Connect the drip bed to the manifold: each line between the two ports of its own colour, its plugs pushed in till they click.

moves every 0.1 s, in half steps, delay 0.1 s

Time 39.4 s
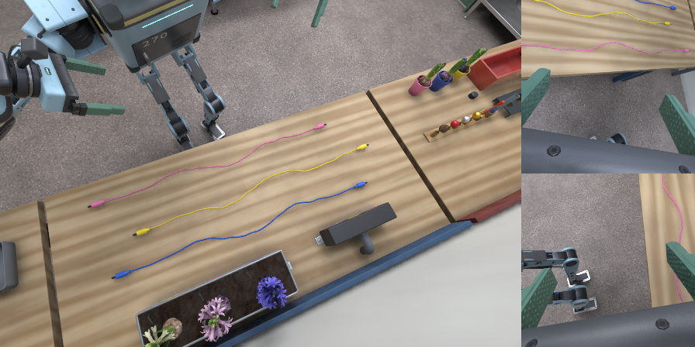C571 R425614338562568539551504414110e338632326 L532605393473567431407463500110e559627480

hold
B501498499
B504495496
B508489492
B512483488
B515478484
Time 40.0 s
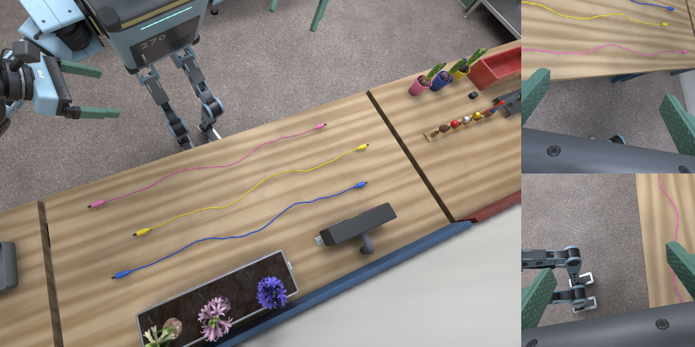C571 R422614334563568538549504413110e336632324 L530605388472567431407463502110e558627475

B518474481
B521471478
B523468476
B524466474
B524464474
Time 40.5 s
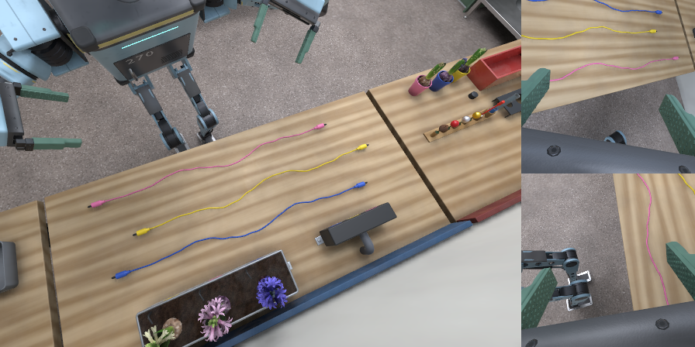C571 R406614315566568533542504409110e320632313 L518605359467567434408463509110e554627446

B525464474
B525464474
B523466475
B522468476
B520472478
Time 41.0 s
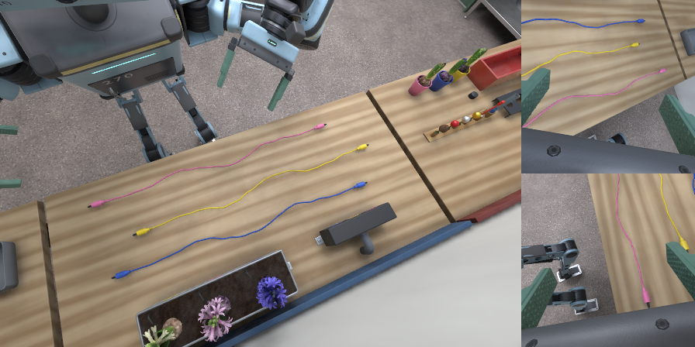C571 R384615294569568526532504405110e299632301 L500605327460567437409463518110e545627410

B517476481
B514479485
B511484489
B508490492
B504495496
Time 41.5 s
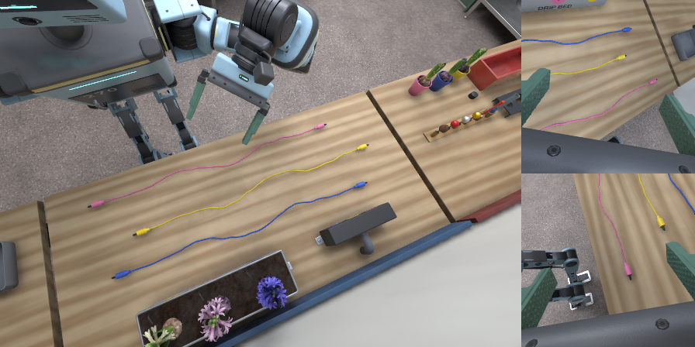C571 R370615282570568522527504404110e284632294 L487605308457567440410463524110e536627386

hold
hold
hold
hold
hold
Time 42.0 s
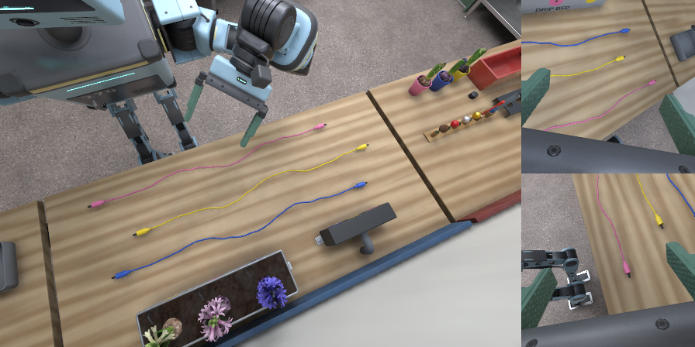C571 R369614282570568522526504404110e282632293 L487605308456567440410463524110e536627384

Le502490507
Le506478525
Le507474532
Le505472527
Le505476527
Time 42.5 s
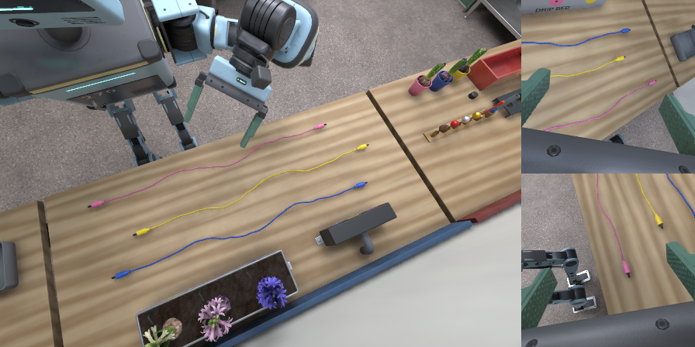C571 R369615282570568522526504404110e282632293 L487605307456567440410463524110e537623388

Le503474525
hold
hold
hold
hold
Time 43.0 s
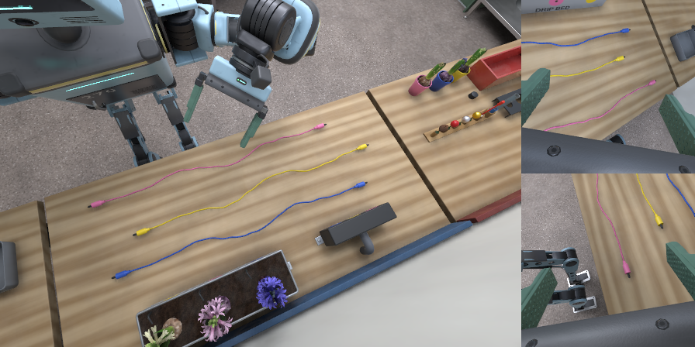C571 R369615282570568522526504404110e282632293 L487605307456567440410463524110e537618393

hold
L527518498500492497494
L555536495497482494488
L576548493496474493500
L588554493496468493493
L588554493497466492500
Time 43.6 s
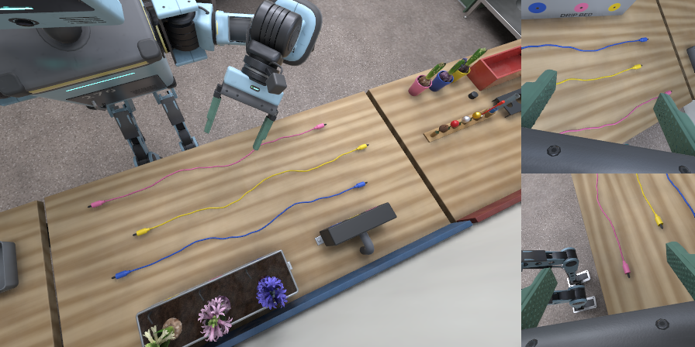C571 R369614282570568522526504404110e282632293 L497612307466567434407466514098e538621400

L582552493496466490494
L578550495496464490500
L576546496498464490494
L573544496498464490500
L572544495498464490494
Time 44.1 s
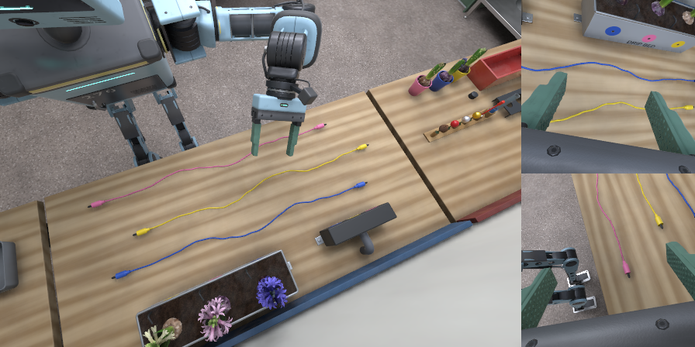C571 R369614282570568522526504404110e282632293 L518625305493567426404474486079e537624413

L572544498498464490500
L571542499498466490493
L571542499500466492500
L569542498500464492494e501506493
L568542499501464490500e501506487
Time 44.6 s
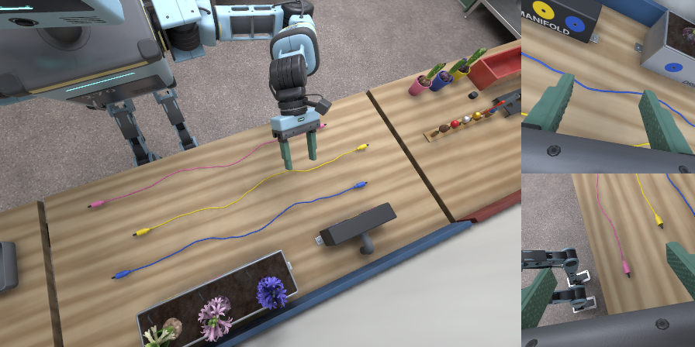C571 R369614282570568522526504404110e282632293 L540638305527565429414483452066e537626416

L569542501501464490494e503506486
L569544501501464490500e503512483
L569542501501464490494
L571544502503464491500
L571546502503464491500
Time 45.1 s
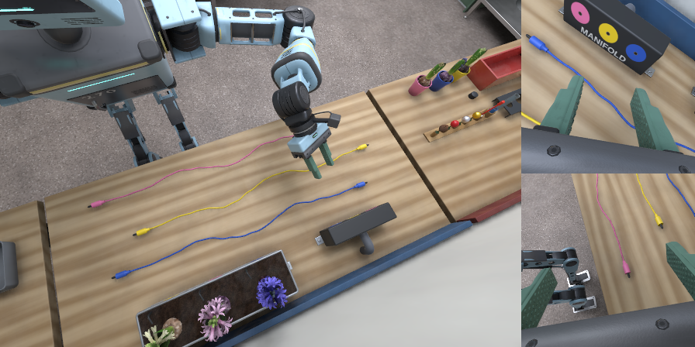C571 R369614282570568522526504404110e282633293 L559650305555562444434491425048e538628411

L574550502503464491500
L576550502503466491500
L579554502504466493500
L578554500504466493500
L566550498503472494500
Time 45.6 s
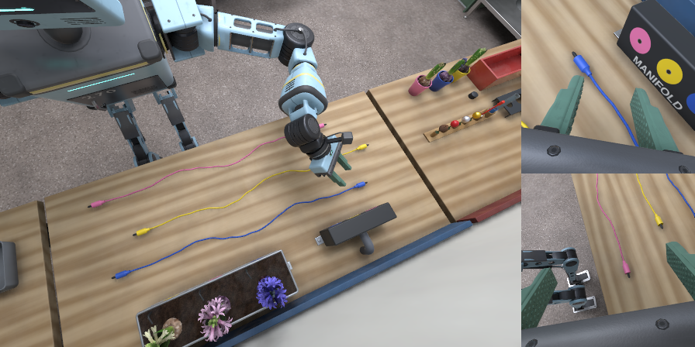C571 R369614282570568522526504404110e282633293 L581664306575558468462497408048e537635400

L549540498501482496500
L528522500501490499500
hold
hold
hold
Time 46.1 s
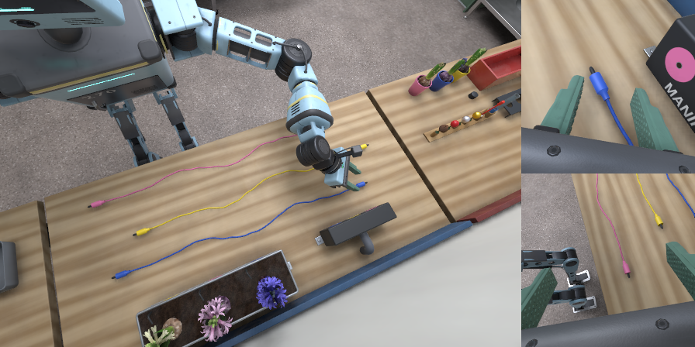C571 R369614282570568522526504404110e282633293 L592672306580556481477500403048e536639392

L517504497500490500500
L532508495500478500500
L532518495500472500500
L525526500500472500500
L517532503500480500500e488506461
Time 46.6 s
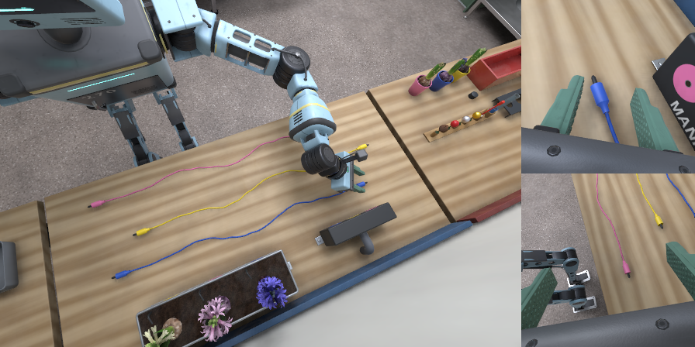C571 R369615282570568522526504404110e282633293 L597674305582557492491500400048e534641384

L511536503500488500492e491502475
L507530501500494500500e494504486
L506524500e496506493
L503512500
hold
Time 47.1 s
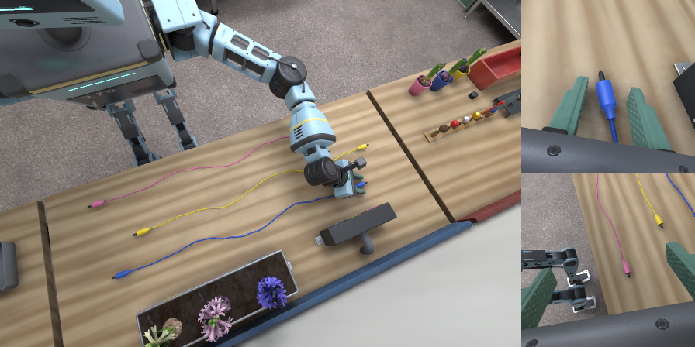C571 R369615282570568522526504404110e282632293 L600682306583556502502500400041e532642378

L500506500500500500500
L500506500500500500460
hold
hold
L501506493
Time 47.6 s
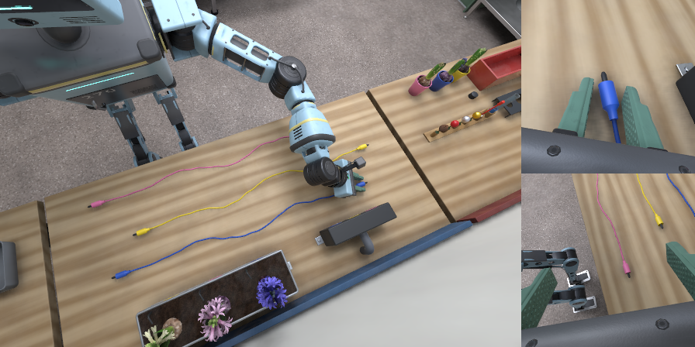C571 R369614282570568522526504404110e282632293 L600682307583556503503501400023e532643378

hold
hold
hold
hold
hold
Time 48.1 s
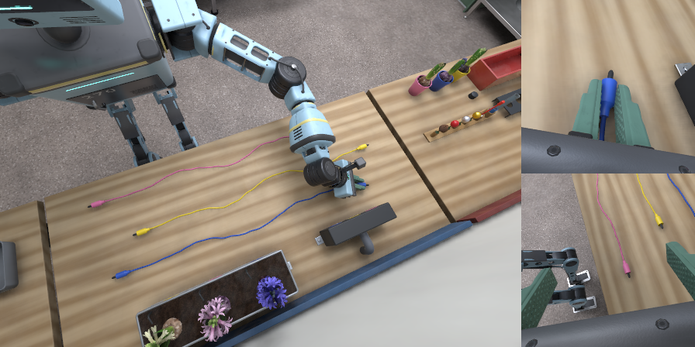C571 R369614282570568522526504404110e282632293 L600682306583556502502500400014e532643377

L491488492499510501500
L484470485499522501500
L476462482500530500500
L469468478500536500500
L466476475500538500500
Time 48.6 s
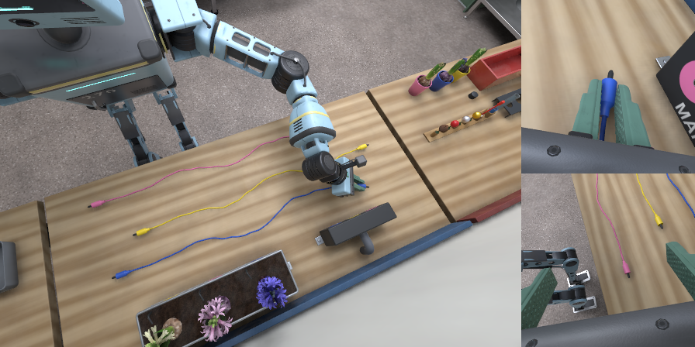C571 R369615282570568522526504404110e282632293 L598678304582556493491500400014e534640383

L464482474500538500500
L464486474500538500500
L464490476500538500500
L464490476500538500500
L464490474500538500500
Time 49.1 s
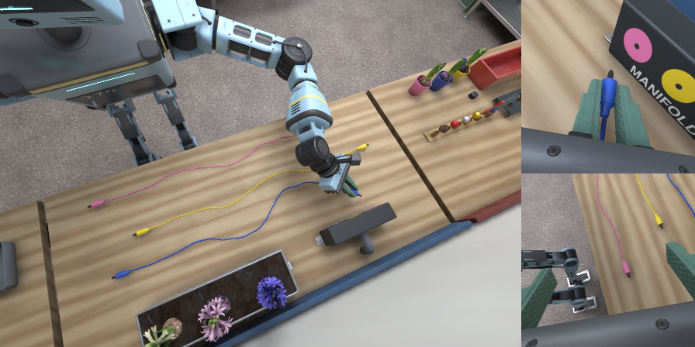C571 R369614282570568522526504404110e282632293 L587672296573556462453500411014e536638393

L463492475500538500500
L461494474500538500500
L461496474499538501500
L459496474499538501500e503488514
L457498472500538500500e502490510
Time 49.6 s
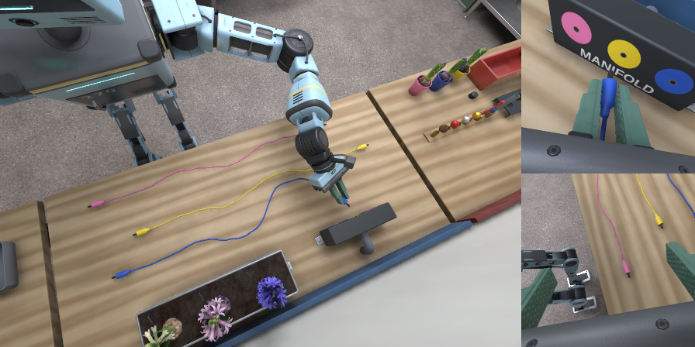C571 R369614282570568522526504404110e282632293 L577670289555556438425500434014e537636399

L457498469500536500500e500494503
L464506468500530500500e500496489
L476510471500522500500
L488508483500510500500
hold
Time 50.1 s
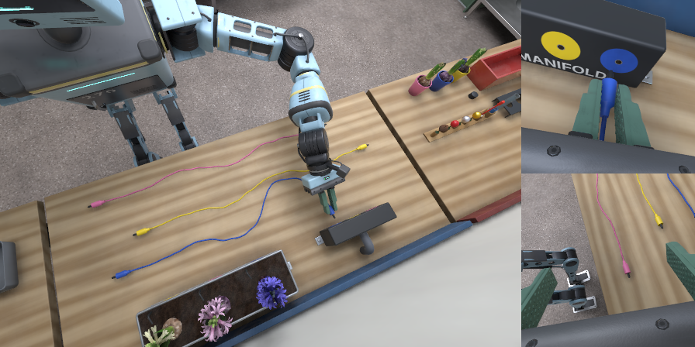C571 R369615282570568522526504404110e282632293 L567671280534556425409500459014e537635397

hold
L500500500
hold
L501502493
L503502486
L504502484
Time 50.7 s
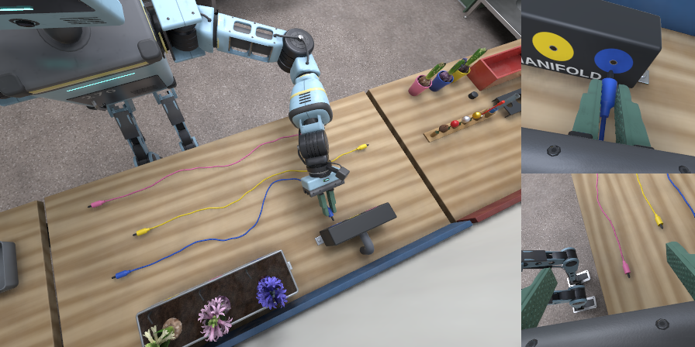C571 R369614282570568522526504404110e282632293 L567672280533556424408500460014e537635396

L504500487
L504500490
L504500490
L506500489
L507500484
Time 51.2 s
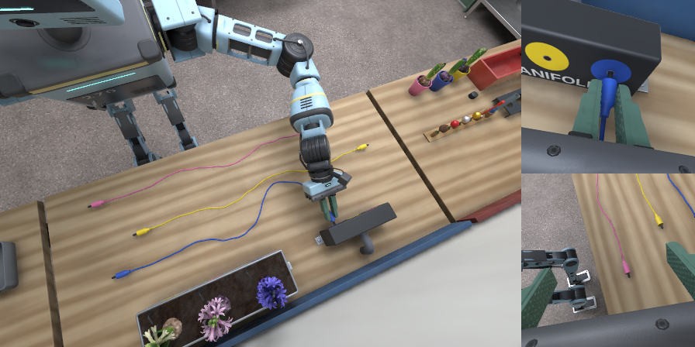C571 R369614282570568522526504404110e282632293 L568672276533556424408500460014e537636393

L508500480
L508500477
L511502474
L512502470
hold
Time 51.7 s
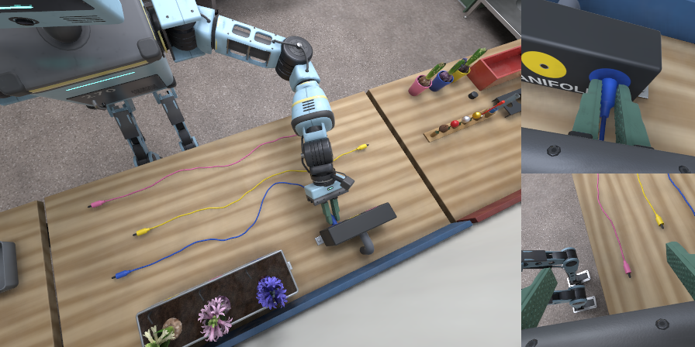C571 R369614283570568522526504404110e282632293 L569672273533558425408500460015e536636389

L510500479496500499500
L507500484
L504500490
L501500496
L499500499
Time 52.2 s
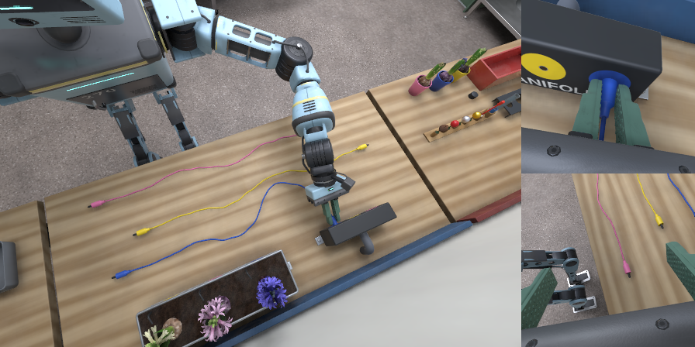C571 R369614282570568522526504404110e282632293 L569672273532558425408500460014e536636389

L497500500
hold
hold
L497500500499500499519
hold
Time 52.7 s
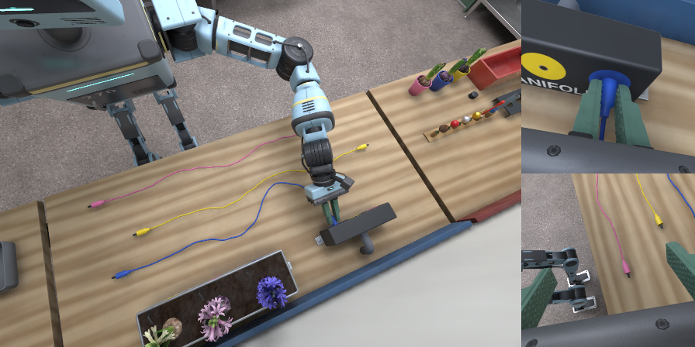C571 R369614282570568522526504404110e282632293 L569672273533557424408500460014e536636390

hold
L501500501
L502494513500498500500
L500480534500492500500
L505472552501482501500
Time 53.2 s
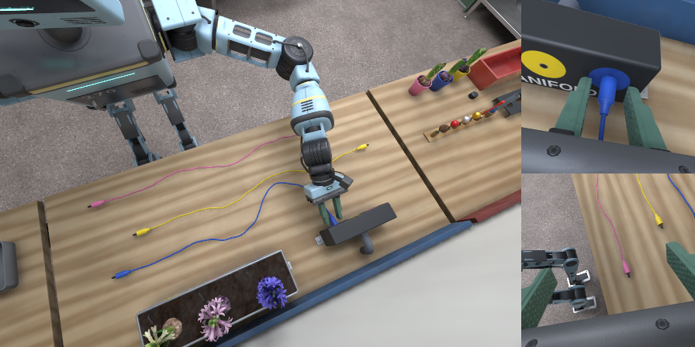C571 R369615282570568522526504404110e282632293 L569672275534556424409500460033e536636391

L515474562500470500500
L521484562500464500503
L523490559500464500500
L525494555501464501500
L526496553501464501500
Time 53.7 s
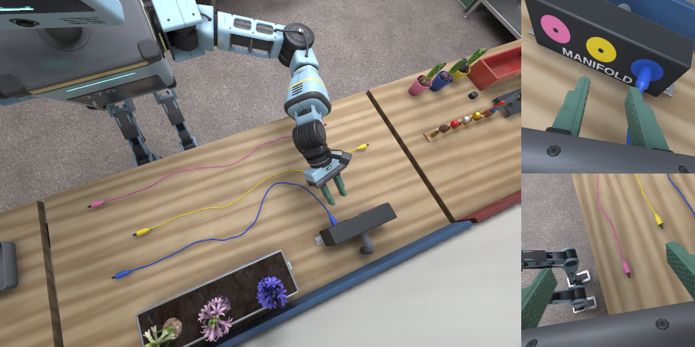C571 R369614282570568522526504404110e282632293 L573666291553556436423500437036e537634402

L528498552500464500504e502490510
L526500551500462500500
L525498549500462500503
L525502549501464501500
L526502551501464501500
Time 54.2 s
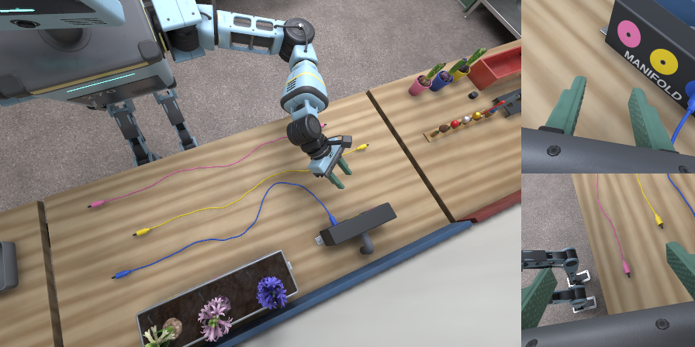C571 R369614282570568522526504404110e283633293 L579665305571556458450500414043e538633405

L526502551500462500500
L526504551500462500504
L526506551500464500500
L526508551500464500500
L530508552501464501500
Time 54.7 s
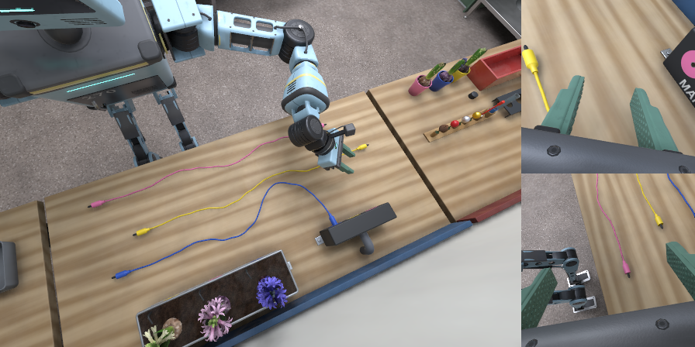C571 R369614282570568522526504404110e283633293 L587666320581556485483500402047e538633404

L532510553501464501500
L533512555500464500500
L533516549500466500500
L532520539500472500500
L523518522500482500500
